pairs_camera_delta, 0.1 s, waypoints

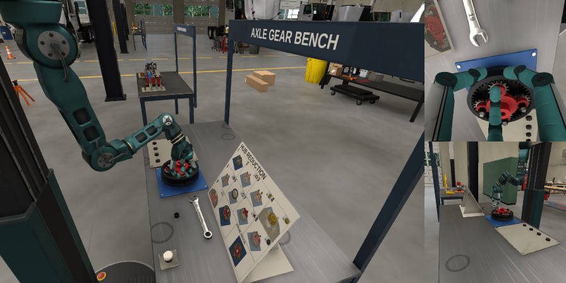R -128 139 967, -2 87 49, -93 -20 32, 31, tips 0 -24 152, 21 12 152, -21 12 153. Base. Camera 708, 2 -87 -49

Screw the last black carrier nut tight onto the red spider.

position x=-10 y=+52 z=-45 rotation rx=-0.5 ry=+1.2 rz=+0.4 grip=+1 thumb thumb_x=+0 thumb_y=+0 thumb_z=+0 index index_x=+0 index_y=+0 index_z=+0 middle middle_x=+0 middle_y=+0 middle_z=+0 | base forward=+0 left=+0 turn_left=+0.0
